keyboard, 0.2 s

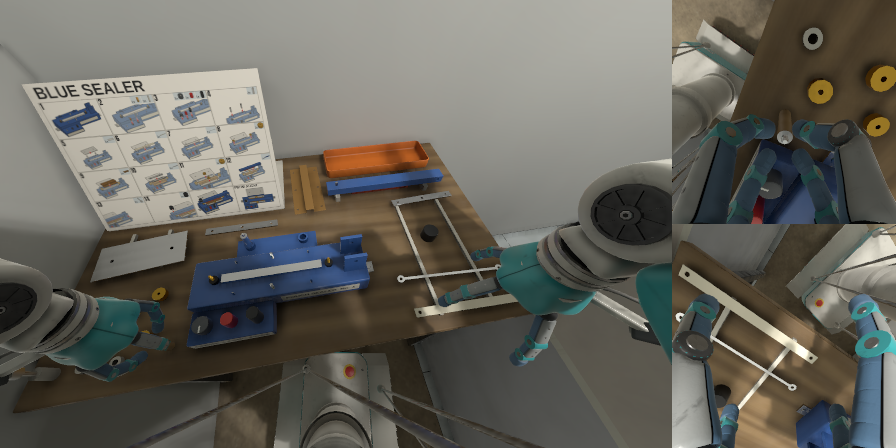R 232 332 96, 1 100 0, -100 1 0, 126, tips 0 -73 123, 72 0 123, 0 72 123, -72 0 123. L -294 391 50, 0 100 -1, -99 0 17, 24, tips 0 19 123, 19 0 123, 0 -19 123, -19 0 123. Base. Head 0 55. Camera 453, 0 82 57, 100 0 0

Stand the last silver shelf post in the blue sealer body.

L> f12
